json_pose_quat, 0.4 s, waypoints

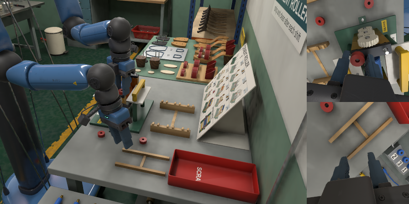R 528 -233 942, 24 0 -97, 84 -50 21, 39. L 455 -35 1009, 0 0 -100, -90 43 0, 33. Base. Camera 745 -787 1467, -18 82 -54, 97 24 3
{"right": {"position": [0.528, -0.233, 0.942], "rotation": [0.060, 0.861, 0.494, 0.107], "gripper": 0.039}, "left": {"position": [0.455, -0.035, 1.009], "rotation": [0.001, 0.532, -0.847, -0.002], "gripper": 0.033}, "base": [0.000, 0.000, 0.000]}

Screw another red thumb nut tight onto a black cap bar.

{"right": {"position": [0.550, -0.156, 0.912], "rotation": [0.019, 0.866, 0.498, 0.034]}, "left": {"position": [0.450, -0.015, 1.029], "rotation": [-0.006, 0.575, -0.818, 0.016], "gripper": 0.039}}
